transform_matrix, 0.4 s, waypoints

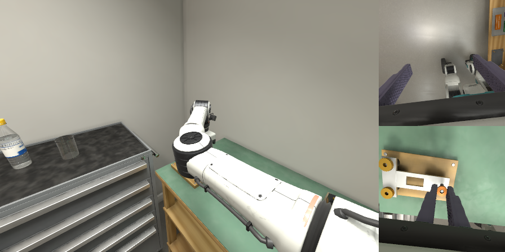R 563 -475 103, 0 0 -100, -100 2 0, 20. L 409 163 319, 0 0 -100, 0 -100 0, 128. Base. Head -40 25. Camera 141 -59 561, 70 -58 -42, -64 -77 0
right matrix: -0.019 -1.000 -0.002 0.563 -1.000 0.019 -0.001 -0.475 0.001 0.002 -1.000 0.103; gripper: 0.020
left matrix: 1.000 0.001 0.000 0.409 0.001 -1.000 0.000 0.163 0.000 0.000 -1.000 0.319; gripper: 0.128
base: 0.000 0.000 0.000
head: -0.696 0.437

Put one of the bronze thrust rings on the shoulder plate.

right matrix: -0.019 -1.000 -0.001 0.563 -1.000 0.019 0.000 -0.475 0.001 0.001 -1.000 0.099; gripper: 0.000
left matrix: 1.000 0.002 0.000 0.409 0.002 -1.000 0.000 0.163 0.000 0.000 -1.000 0.319
